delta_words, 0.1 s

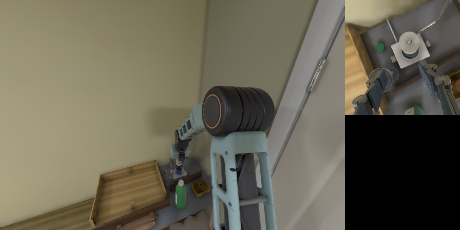R 32 563 558, -6 94 33, 98 0 20, 61. Base. Camera 741, 0 38 92, 100 0 0

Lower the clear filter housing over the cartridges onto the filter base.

R left 29 down 3 near 21 ccw 3 open 4 B500500500
